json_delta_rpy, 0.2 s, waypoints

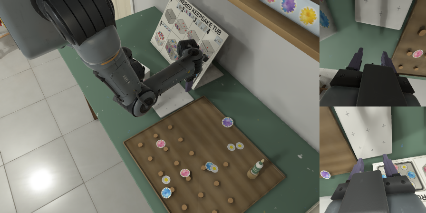R 442 -137 66, 1 0 -100, 11 99 0, 58. L 203 -112 62, 0 0 -100, -9 -100 0, 56. Base. Camera -90 -682 923, 34 48 -81, 80 -60 -1

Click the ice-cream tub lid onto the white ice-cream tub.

{"right": {"position": {"x": -0.4, "y": 2.8, "z": -16.0}, "rotation": {"roll": 0.4, "pitch": 0.3, "yaw": 1.0}}, "left": {"position": {"x": 1.6, "y": 0.1, "z": -8.3}, "rotation": {"roll": -0.1, "pitch": 0.4, "yaw": -0.1}}, "base": {"forward": 0.6, "left": 0.2, "turn_left": 0.0}}
